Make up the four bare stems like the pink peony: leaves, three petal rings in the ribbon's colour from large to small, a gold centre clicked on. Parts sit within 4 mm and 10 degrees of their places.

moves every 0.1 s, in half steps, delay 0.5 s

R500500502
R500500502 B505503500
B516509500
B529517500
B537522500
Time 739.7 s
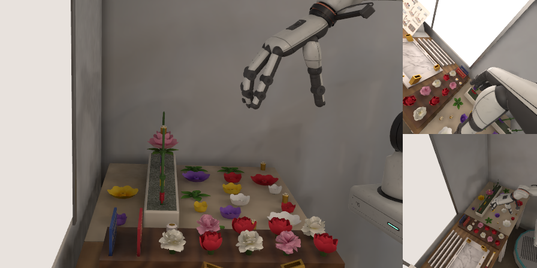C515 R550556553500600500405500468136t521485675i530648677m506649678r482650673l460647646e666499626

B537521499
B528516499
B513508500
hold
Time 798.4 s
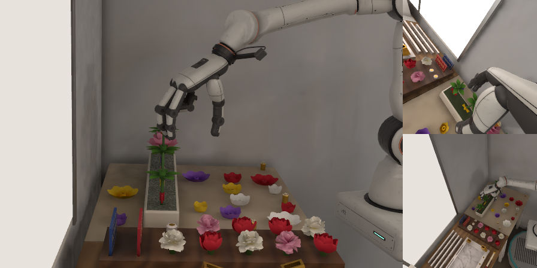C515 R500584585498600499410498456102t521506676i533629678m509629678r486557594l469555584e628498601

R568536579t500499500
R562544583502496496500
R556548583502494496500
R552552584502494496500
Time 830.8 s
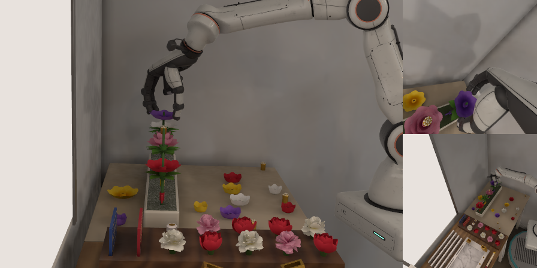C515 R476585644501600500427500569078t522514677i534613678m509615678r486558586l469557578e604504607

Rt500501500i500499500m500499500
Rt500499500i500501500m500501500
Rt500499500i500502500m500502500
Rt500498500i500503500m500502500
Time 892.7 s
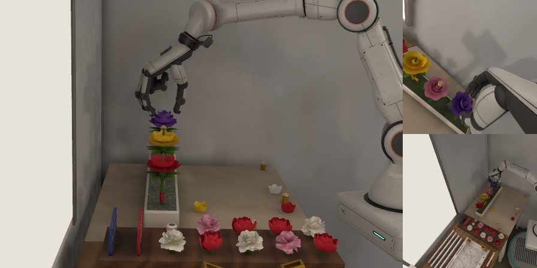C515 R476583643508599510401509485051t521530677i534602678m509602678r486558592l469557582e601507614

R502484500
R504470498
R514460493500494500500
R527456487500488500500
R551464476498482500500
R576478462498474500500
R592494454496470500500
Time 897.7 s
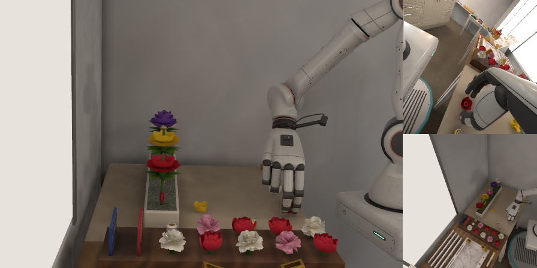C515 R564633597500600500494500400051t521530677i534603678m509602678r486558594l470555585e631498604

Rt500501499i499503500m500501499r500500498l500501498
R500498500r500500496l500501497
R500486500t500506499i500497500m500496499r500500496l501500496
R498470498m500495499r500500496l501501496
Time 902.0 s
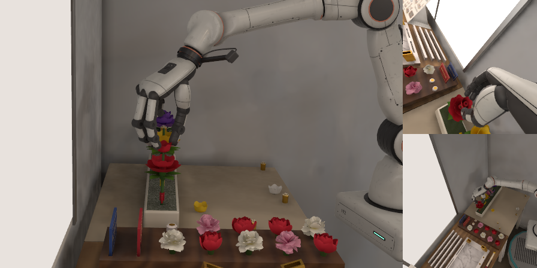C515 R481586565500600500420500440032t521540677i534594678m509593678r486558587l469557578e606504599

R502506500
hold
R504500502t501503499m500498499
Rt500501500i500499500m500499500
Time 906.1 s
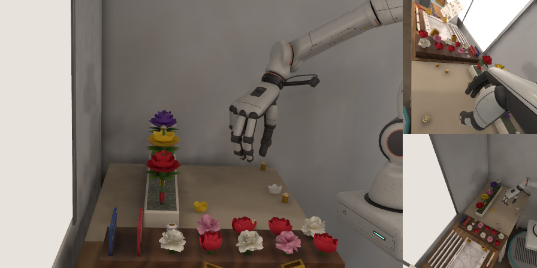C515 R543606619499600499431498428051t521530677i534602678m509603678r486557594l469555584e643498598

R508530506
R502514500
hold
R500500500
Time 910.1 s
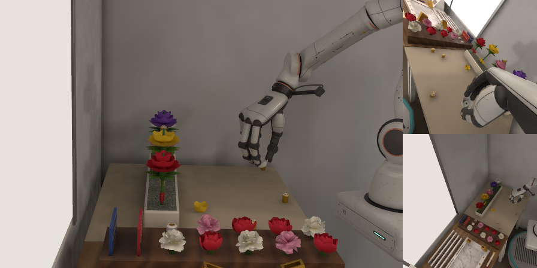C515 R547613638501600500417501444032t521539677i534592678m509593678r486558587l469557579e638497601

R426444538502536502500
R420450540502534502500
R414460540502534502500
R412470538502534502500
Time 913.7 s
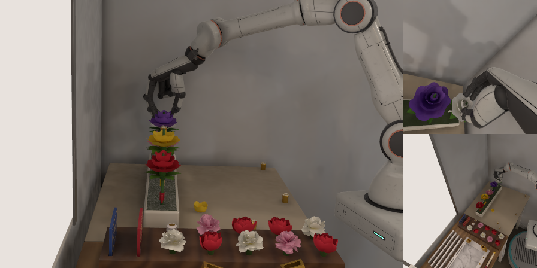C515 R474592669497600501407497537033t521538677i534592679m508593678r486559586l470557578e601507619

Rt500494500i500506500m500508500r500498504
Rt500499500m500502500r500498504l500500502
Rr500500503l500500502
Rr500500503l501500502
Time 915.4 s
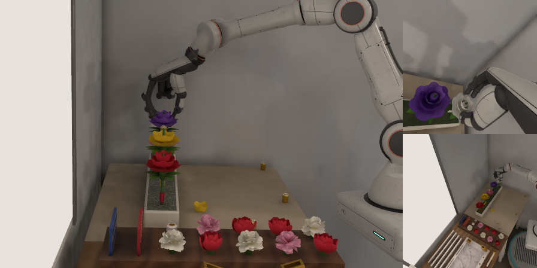C515 R474592669497600501407497537051t521530677i534602679m508603678r486557594l469555585e601507618

R511446477500508500500
R520444455500512500500
R529450433500518498500
R534462412500522498500
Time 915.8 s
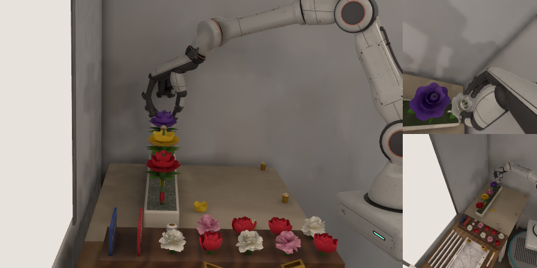C515 R474590669497600501407497537051t521530677i534602679m508603678r486557594l469555585e602507618

R537474404500524498500
R539486402500524498500
R539494402500526496500
R539508400498526496500
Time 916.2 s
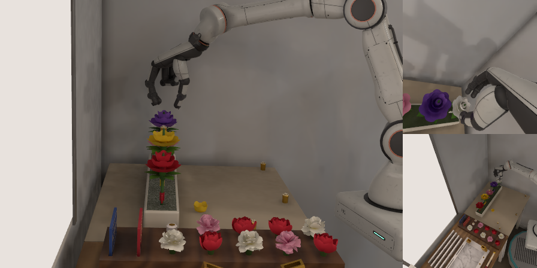C515 R477580662497600501410497544051t521530677i534603679m508603678r486557594l469555585e606505615

R535520404498526496500
R534536408498528496500
R534546410498528496500
R536552410498526496500
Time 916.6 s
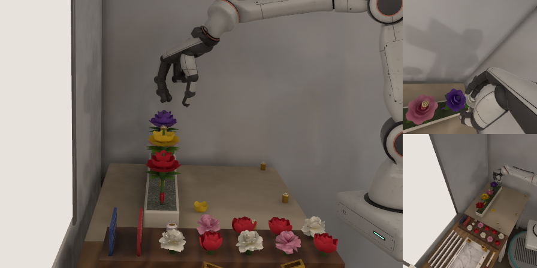C515 R485575642497600501420497560051t521530677i534603679m508603678r486557594l469555585e617500606

R536550412498526496500
R534558416498526496500
R530566424498524496500
R527580437498524496500
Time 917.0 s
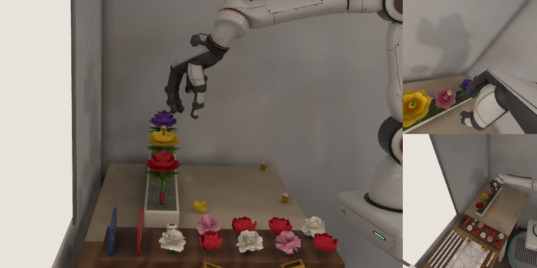C515 R493580621498600501434498575051t521530677i534603679m508603678r486557594l469555585e622499601

R524590449498522496500
R518596461498516498500
R513596473498510498500
R507588486498506498500
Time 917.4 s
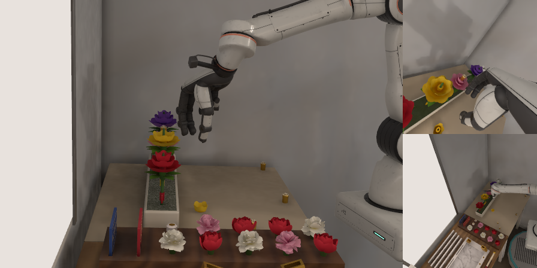C515 R500591603499600501450498587051t521530677i534603679m508603678r486557594l469555585e620499598

R506572494
R504550498
R502530500
R502514502
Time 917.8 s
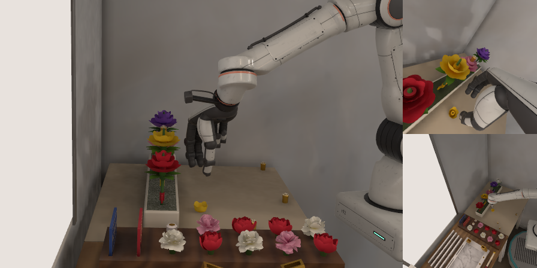C515 R505611593500600501464499593051t521530677i534603679m508603678r486557594l469555585e612502593

hold
hold
hold
hold
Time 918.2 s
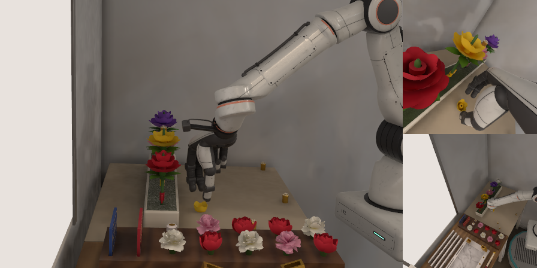C515 R506626591501600500465500594051t521530677i534603679m508603678r486557594l469555585e604505590

hold
R500498502
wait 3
R502510502
R502522502
R502526502
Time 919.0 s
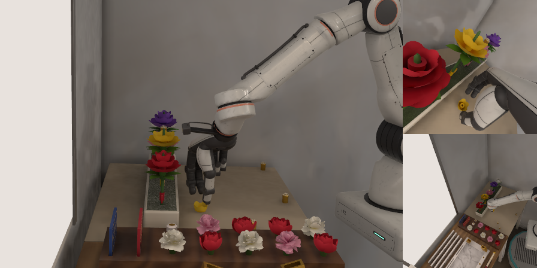C515 R506627591501600500465500594051t521530677i534603679m508603678r486557594l469555585e603505590

R500520502
R500514502
R502508500
hold
hold
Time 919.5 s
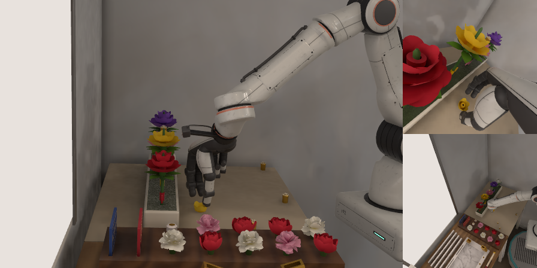C515 R506629591501600500465500594051t521530677i534603679m508603678r486557594l469555585e602506589

hold
Rt500506500i500493500m500495500
Rt500512500i500487500m500489500
Rt500512500i500486500m500488500
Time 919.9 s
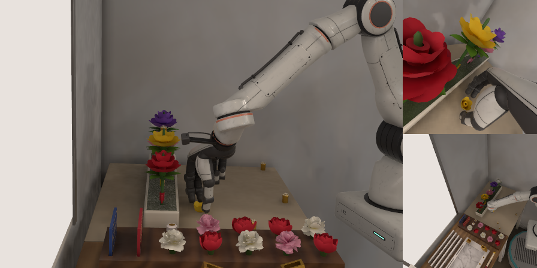C515 R506633591501600500465500594051t521530677i534603679m508603678r486557594l469555585e600507589

Rt500510500i500493499m500489500
Rt501502499i499497499m500501500r500500499
Rt501503498r500500496l501501497
R500494502l501501496
R500480502i500497499m500500499r500500496
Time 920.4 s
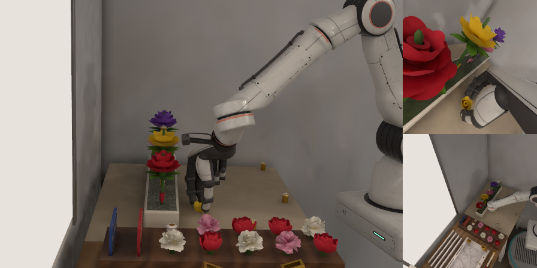C515 R506633591501600500465500594034t521539677i534593679m508595678r486557594l469555585e600507589

R502456500r500501496l500501497
R502432500
R500414502
R500402502500500500500
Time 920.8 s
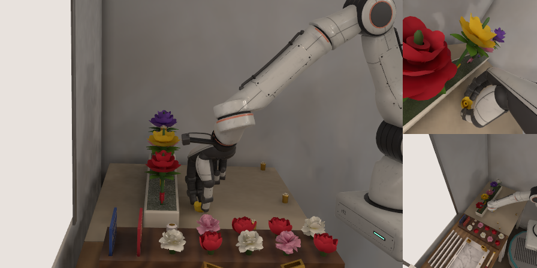C515 R506633591501600500465500594033t521539677i534592679m508593678r486557592l470556583e600507589

R502396502500494500500
R500394502500482500500
R498396504500472500500
R498396506500468500500
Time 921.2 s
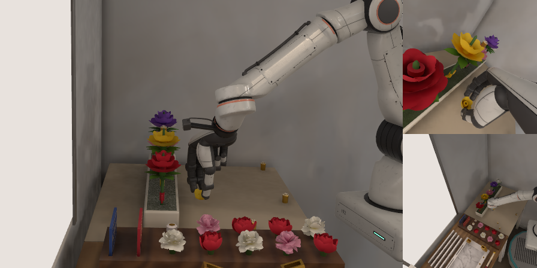C515 R505622591501600500465500594032t521539676i534592679m508593677r486558587l470557579e605505590

R494404506500468500500
R488416509500470500500
R480432507500472500500
R468442502500474500500
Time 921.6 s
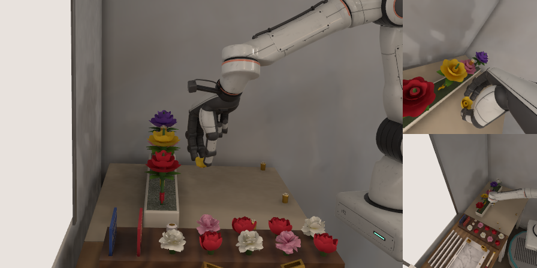C515 R505599592500600500457500590032t521539676i534592679m508593677r486558587l470557579e615501594

R452456496500476500500
R436476493500474500500
R428498493500476502500
R428510495498478502500
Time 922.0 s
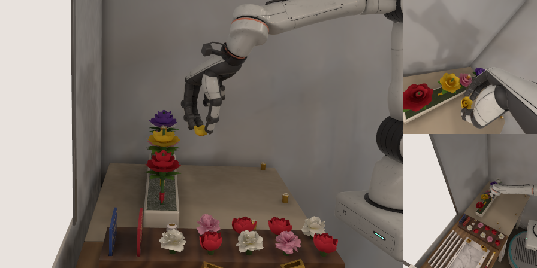C515 R503580593501600500437500577032t521539676i534592679m508593677r486558587l470557579e626498598

R440514497498482502500
R462514500500488504500
R484510499500494504500
hold
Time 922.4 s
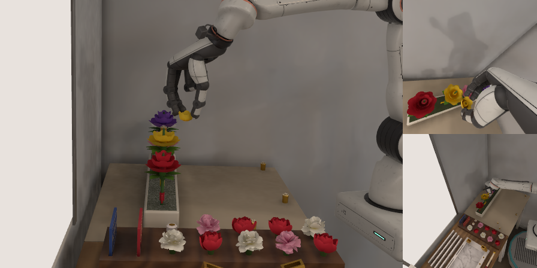C515 R491572592502600501423501563032t521539676i534592679m508593677r486558587l470557579e621499597

hold
R502500502
hold
hold
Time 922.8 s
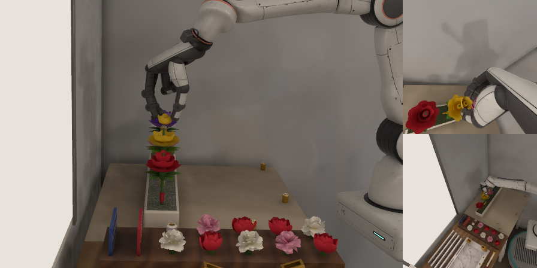C515 R480575591501600501416501554032t521539676i534592679m508593677r486558587l470557579e612502596

R502502500
R504506500t502503499r500501499l501500499
R504510500500500498500
R502512502
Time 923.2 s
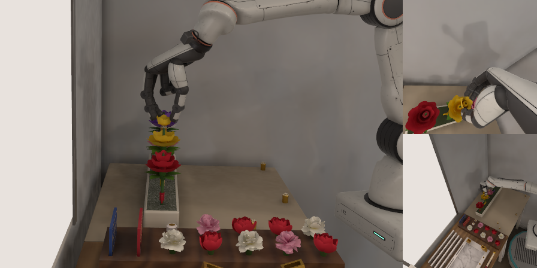C515 R479575591501600501415500553032t521539676i534592679m508593677r486558587l470557579e612502596

R500516502
R502518502
R502516500
R502512500
R502508500
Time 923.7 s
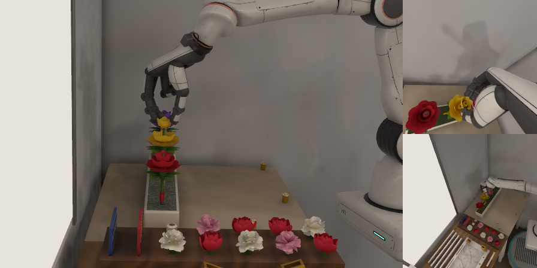C515 R480577591501600501416501554032t522539676i534592679m508593677r486559586l470557578e611502596

R502504502
R502502502
Rt500502500
R504500500t500501500i500499500
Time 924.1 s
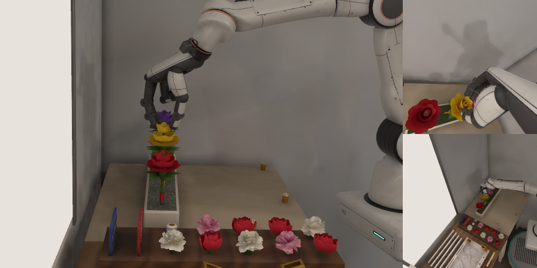C515 R480581591502600501416501554032t522539676i534592679m508593677r486559586l470557578e611502596

Rt500499500i500501500
Rt500499500i500502500m500502500
Rt500498500i500502500m500503500
Rt500497500i500502500m500503500
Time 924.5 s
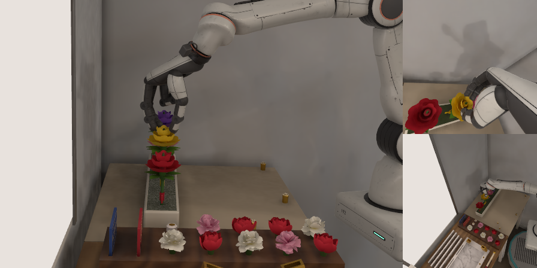C515 R480582591501600501415501553032t522539676i534592679m508593677r486559586l470557578e610502596

Rt500493500i500509499m500507500r500499503l500499502
Rt500495500r500498504l500498504
Ri500505500m500504501r500498504
Rr499500503l500500502
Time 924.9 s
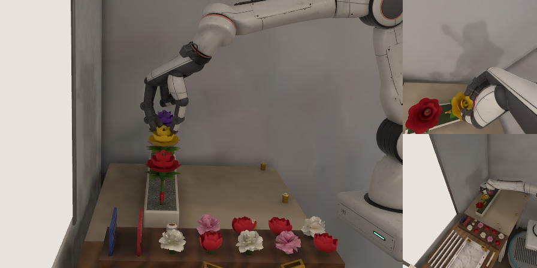C515 R480583591501600501415501553035t522538676i534594679m508593677r486559586l470557578e611502596

Rm500501500r499500503l500500502
Rl500500502
Rr500500502l501500502
hold
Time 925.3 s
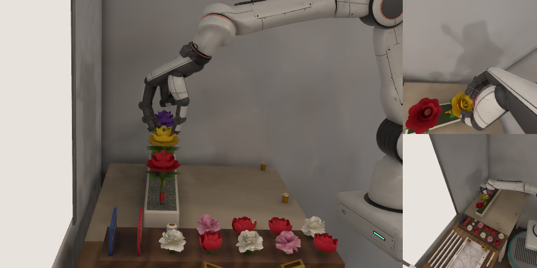C515 R480583591501600501416501553048t521532676i534601678m509601677r486557589l470556580e611502596

hold
R502486502
R502472500
R508464498
R520464491t500502501i499496500m500498501
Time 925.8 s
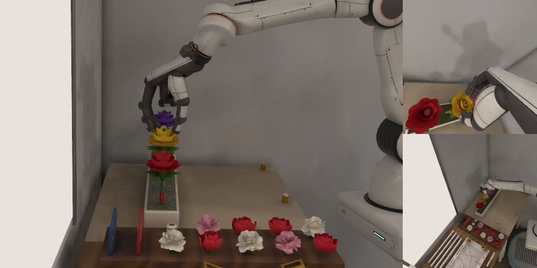C515 R480583591501600501416501553050t521531676i534602678m509602677r486557594l470555584e611502596

R541474482t500507501i499494500m500492501
R563486471t500510500i500494500m500489500
R578506462500498500500t500506500i500494500m500494500
R586524458t500501500i500498500
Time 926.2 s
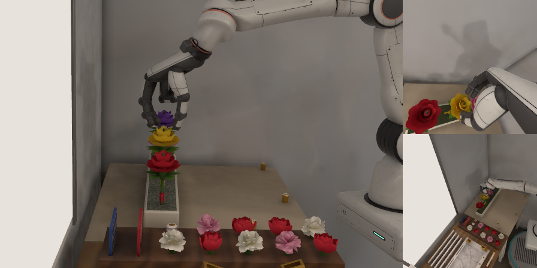C515 R480579591501600501416501554050t521531676i534602678m509602677r486557594l470556585e611502596

R584544462500496498500t500503499i500497499m500498499r500500498l500500498
R577558468498494498500t500502500i500497500m500498500r500501500l500499500
R571570473498492498500t500503499m500498499r500500499l500500499
R569576475500492498500t500503500i500498500r500501497l501501498
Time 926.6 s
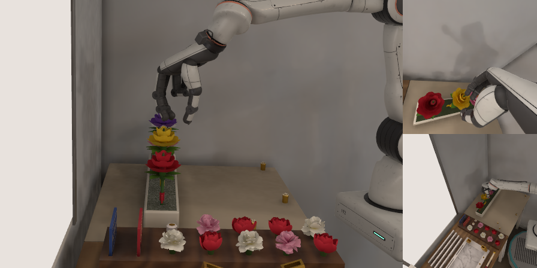C515 R490575586501600501415500553034t521539677i534596678m509593678r486557594l470556585e619500597

R569574473500492498500t499500500i500500499m501500500r500500501l501500501
R571572471498494500500
R571566471498494500500t500498500i500501500
R571568469498494498500t500499500
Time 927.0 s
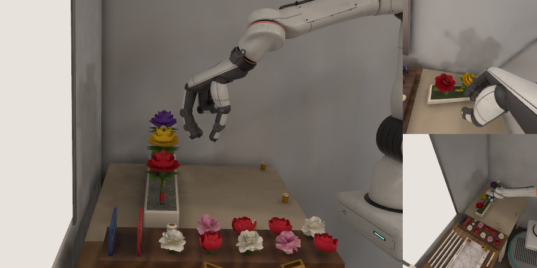C515 R507585578500600501414500550029t522541677i534592678m509591678r486557593l470555584e632498599

R565572469500496498500
R557576473500498498500
R541574480
R527566489
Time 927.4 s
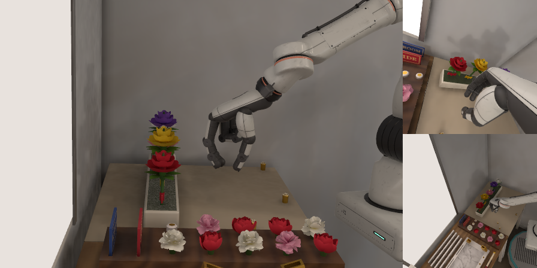C515 R524603571500600501411499545028t521542676i534591677m509591678r486557594l470555585e642498603

R514548495
R504530500
R500512502
R500502502
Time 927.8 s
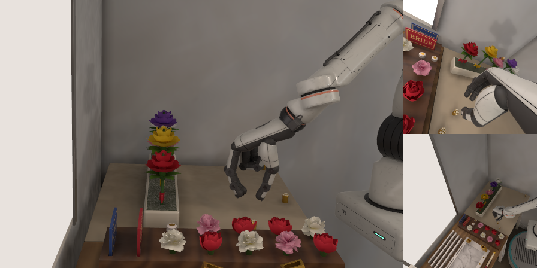C515 R536618566500600501410499543028t521542676i534592678m509591678r486557594l470555585e642498603

hold
hold
R500510500
R500522500
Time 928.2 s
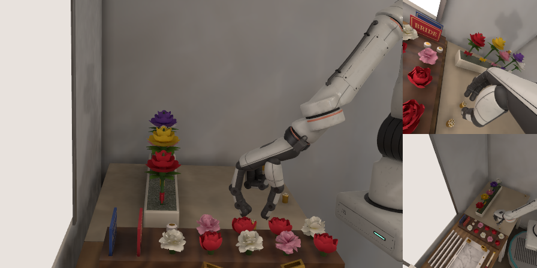C515 R539627564501600501410500543028t521542676i534592678m509591678r486557594l470555585e637497600

R500526502
R500520502
R500514502
R500510500
hold
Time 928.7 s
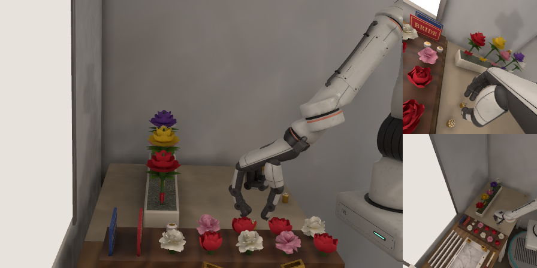C515 R539628564501600501410500543028t521542676i534592678m509591678r486557594l470555585e636498600

hold
hold
Rt500504500i500496500m499495500
hold
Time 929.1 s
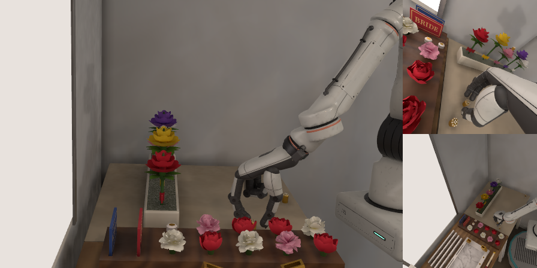C515 R538633564501600501410500543028t521542676i534592678m509591678r486557594l470555585e633498597

Rt500504500i500496500m500495500
Rt500504500i500496500m500495500
Ri500496500m500495500
Rt500504500i500496500m500495500
Rt500504500i500496500m500496500
